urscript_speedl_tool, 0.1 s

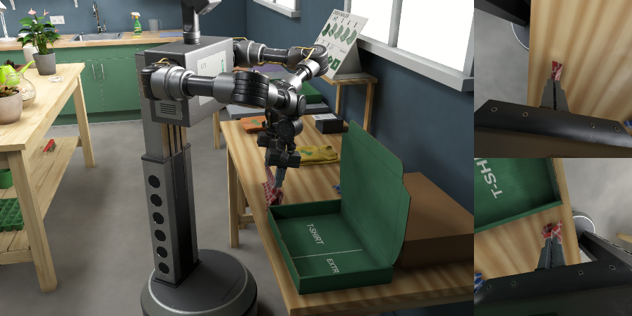R 128 727 1400, -17 98 -3, -98 -17 -9, 2. L 105 738 1595, -17 99 -3, 98 17 10, 2. Base. Camera 1658, -1 41 91, 100 2 0

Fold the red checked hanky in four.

speedl(in_tool([-0.004, -0.065, 0.043, -0.16, 0.02, 0.01]), a=5) # right
rq_move(243) # right
speedl(in_tool([0.011, 0.067, 0.041, 0.16, 0.02, 0.00]), a=5) # left
rq_move(255) # left
set_base([0.000, 0.000, 0.00])
